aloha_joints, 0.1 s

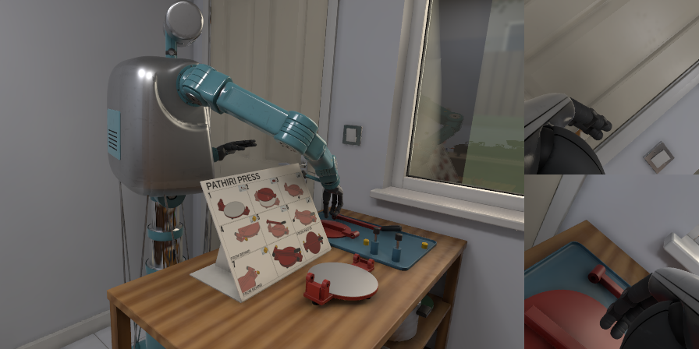R joints 55 56 -81 85 56 -30 29, 510 -316 68, -2 7 -100, 97 24 0, 28, tips 15 26 125, 21 69 125, 4 69 125. L joints -19 13 -23 121 56 10 36, 389 74 273, 55 -82 17, -81 -57 -11, 96, tips 15 12 123, 21 -106 124, 4 -106 125. Torso joints 458. Base. Camera -412 -1190 466, 56 80 -21, 82 -56 4
[-0.338, 0.228, -0.409, 2.107, 0.975, 0.179, 0.632, 1.00, 0.015, 0.012, 0.123, 0.021, -0.106, 0.124, 0.004, -0.106, 0.125, 0.952, 0.979, -1.418, 1.479, 0.978, -0.529, 0.508, 0.29, 0.015, 0.026, 0.125, 0.021, 0.069, 0.125, 0.004, 0.069, 0.125, 0.458, 0.000, 0.000, 0.000]

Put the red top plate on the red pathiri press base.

[-0.338, 0.228, -0.409, 2.107, 0.975, 0.178, 0.632, 1.00, 0.015, 0.012, 0.123, 0.021, -0.106, 0.124, 0.004, -0.106, 0.125, 0.935, 0.956, -1.421, 1.437, 0.979, -0.502, 0.494, 0.29, 0.015, 0.025, 0.125, 0.021, 0.069, 0.125, 0.004, 0.069, 0.125, 0.458, 0.000, 0.000, 0.000]
